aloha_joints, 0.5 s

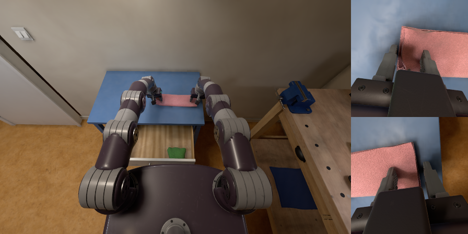R joints -3 87 12 23 8 47 1, 663 -138 819, 20 11 -97, -5 -99 -12, 50. L joints -3 92 -3 37 11 42 -7, 671 127 821, 23 -14 -96, -7 -99 12, 45. Torso joints 777. Base. Head 0 58. Camera 11 0 1639, 53 0 -85, 0 -100 0
[-0.056, 1.602, -0.056, 0.638, 0.186, 0.728, -0.124, 0.48, -0.046, 1.518, 0.206, 0.401, 0.141, 0.817, 0.019, 0.53, 0.777, 0.000, 0.000, 0.000, 0.000, 1.012]

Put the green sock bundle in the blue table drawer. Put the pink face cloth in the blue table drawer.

[-0.094, 1.572, -0.035, 0.673, 0.184, 0.680, -0.090, 0.07, -0.088, 1.495, 0.233, 0.415, 0.125, 0.775, 0.067, 0.07, 0.777, 0.000, 0.000, 0.000, 0.001, 1.011]
